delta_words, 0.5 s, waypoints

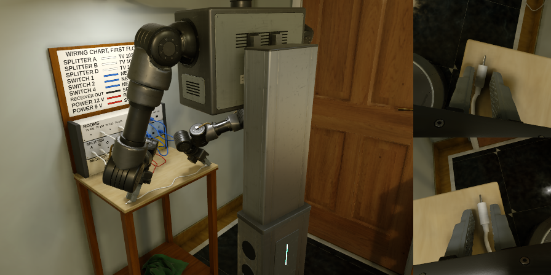R -22 632 1356, 47 74 49, 72 0 -70, 22. L -316 632 1054, -33 88 -34, -72 0 70, 22. Base. Camera 656, -1 35 94, 100 3 0

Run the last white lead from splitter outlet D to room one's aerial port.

R right 1 down 4 tipaway 1 ccw 4 tipright 1 L down 4 tipnear 1 tipleft 1 B500500500
